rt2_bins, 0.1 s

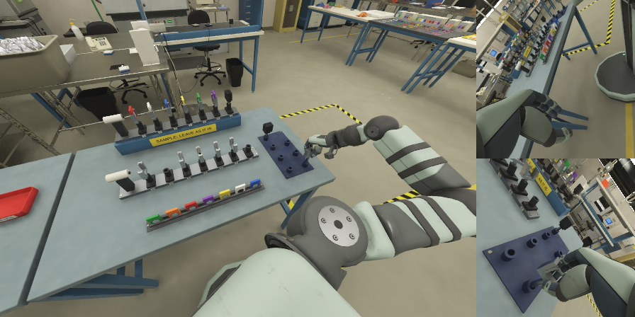R 246 -577 92, -1 -1 -100, 98 -19 -1, 12, tips 13 27 104, 17 52 105, 3 51 105, -10 49 102. L 197 481 159, -8 9 -99, -61 79 12, 30, tips 13 -18 104, 17 -60 105, 3 -60 105, -11 -61 103. Base. Head -41 50. Camera 109 -51 602, 48 -42 -77, -66 -75 0

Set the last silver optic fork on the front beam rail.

0 136 139 135 128 128 139 255 128 128 128 128 128 128 128 128 128 128 128 128 128 128 128 128 128 128 162 128 128 128 128 128 128 128 128 128 128 128 128 128 128 128 128 128
